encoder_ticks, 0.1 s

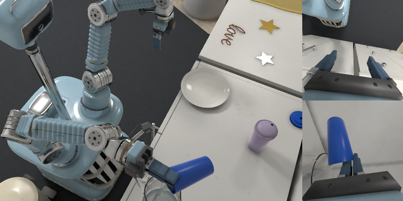R joints -65 9 -52 74 -66 21 134, 633 -242 284, 99 -11 3, -2 11 99, 10. L joints -16 -6 -9 71 -23 115 -3, 334 353 92, 0 0 -100, 0 100 0, 94. Torso joints 238. Camera 689 -486 1032, -23 48 -84, 90 44 1
1306,2147,1460,2891,1296,2289,3578,10,1867,1982,1949,2859,1785,3360,2018,94,238

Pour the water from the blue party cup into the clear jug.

1288,2137,1442,2903,1264,2284,3665,8,1867,1982,1949,2859,1785,3360,2018,94,238
